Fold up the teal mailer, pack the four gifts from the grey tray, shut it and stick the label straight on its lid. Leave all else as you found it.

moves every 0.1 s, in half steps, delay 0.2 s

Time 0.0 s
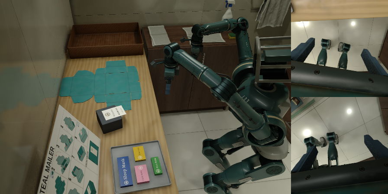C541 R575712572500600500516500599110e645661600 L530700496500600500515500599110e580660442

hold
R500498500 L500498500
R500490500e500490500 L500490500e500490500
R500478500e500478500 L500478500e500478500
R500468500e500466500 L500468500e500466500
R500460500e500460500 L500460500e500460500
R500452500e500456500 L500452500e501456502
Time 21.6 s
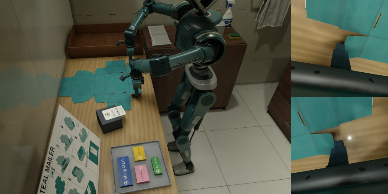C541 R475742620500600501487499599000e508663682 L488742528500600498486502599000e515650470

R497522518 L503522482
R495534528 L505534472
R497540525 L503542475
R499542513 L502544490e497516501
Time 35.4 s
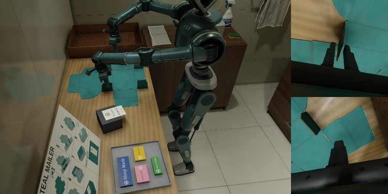C541 R448724622501600500521500598000e501656673 L442739546516598509487493599018e502667516

L500498500500500500496
hold
L500500500500500500497
hold
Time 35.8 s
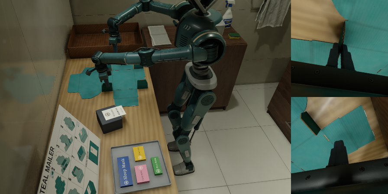C541 R448724622501600500521500598000e501656673 L442739546516598509487493599006e502667516

R500500500500502500540 L500500500499500502500
R506500500500514500540 L502500501497500507500
R513500501501530498540 L506498500493500517497
R522498500503546497540 L510498502492500527500
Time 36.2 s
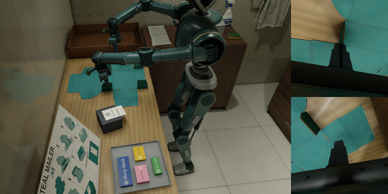C541 R448724622501600500522500597005e501656673 L443739546516598509487493599002e502666513

R526498499505558498540 L514498501491498535500e504446429
R529500498505566498535 L518498503489498539504e505444444
R530500499503570497500 L520500504488498541500
R532498500503572497500 L521502506488500542500
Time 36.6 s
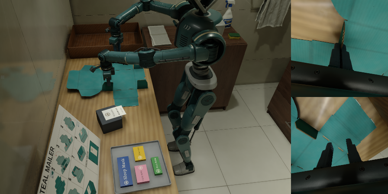C541 R453724622502600502555497584041e502656675 L445738546495600503487496599002e503656499

R532498500504574495500 L521504506489500543500
R533498498504574495500e507494509 L523506507489498543500
R533500498506574496500e507492509 L521510506488498542500
R532498500505572498500 L521514506488496541500
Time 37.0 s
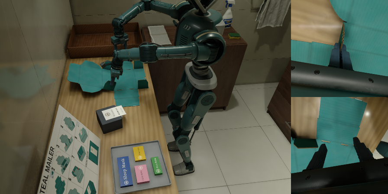C541 R460724622506600502589494545062e504655677 L449737547465593495486500599002e504647496

R530500499503570497500 L523518507490496537500
R524500499503558497500 L527524508493494528500
R516502498503540497500 L532534511496492516500
R507500498501522498500 L541546512500490504500
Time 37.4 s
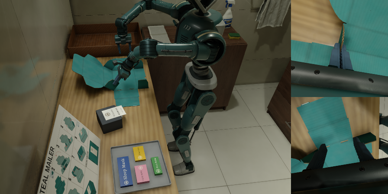C541 R467723621509600501600491496062e506655680 L453737548438577487483503598002e503647501

L544558513506490496500
R497502497 L533556509509492493500
R494504493 L521546506509496495500
R487506480 L511532504508500497504
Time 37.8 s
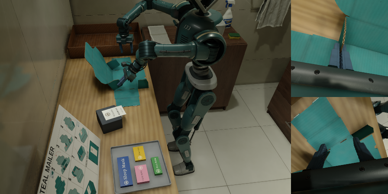C541 R469723621510600501598490482062e506655680 L460743550433572482476502597003e502654505

R477510465
R470512452
R468512449
R473512455
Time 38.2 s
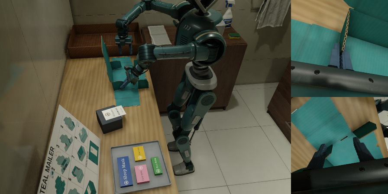C541 R466725616510599501598490482062e502656674 L462746551434573484475499597003e502656504

R479510466 L497510501501500496500
R488504482500500500500
R494502493
hold
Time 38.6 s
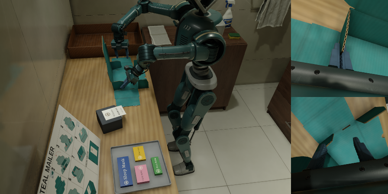C541 R461727608510599501598490482062e497657667 L462747551434573484475499597002e502656504

hold
R493506502500498500500
R488514502500496500500
R487522501500494500500
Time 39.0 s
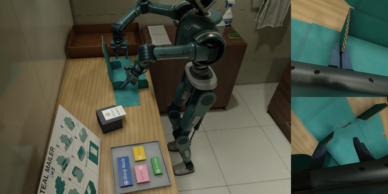C541 R460727607510599501598490482062e497658667 L462747551434574484475499597002e502656504

R488526502500494500500
R493522502
R496516500 L497508501501500496528
hold
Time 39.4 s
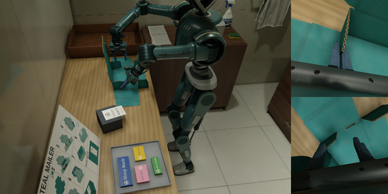C541 R458732608510599501599490486062e496660665 L462747551434574484475499597002e502656504

hold
hold
hold
hold
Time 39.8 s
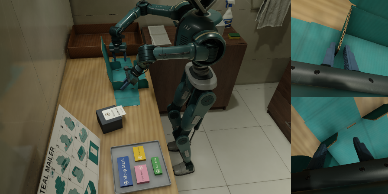C541 R457732608509600501599491486062e496660665 L462748551435575484475499597025e502656504

R504508500
R506510500
R510512502 L504494500501500498500
R514516503 L522476500502502490500
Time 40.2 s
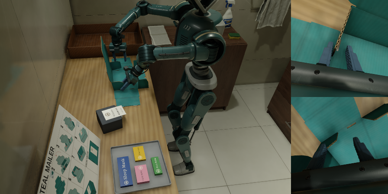C541 R458732608509600501599492486062e496660665 L462748551435575484475499597030e502656504

R516518504 L540454501503504482500
R516520504 L557436503506504474500
R512518503 L567428505508506469500
R507516503 L573432505509506465500
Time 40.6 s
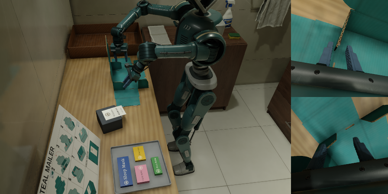C541 R460733608508600501599492486062e497660666 L468741551442580487477499597030e502651501

L581446508509506465500
L590474512508506469500
L597500515506506474500
L585514512504504480500
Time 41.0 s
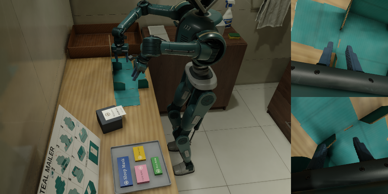C541 R461734608508600501599492486062e497660667 L487728553464593496481497598030e507638491

L563514510503502486500
L532508506
L510502502501500496500
hold
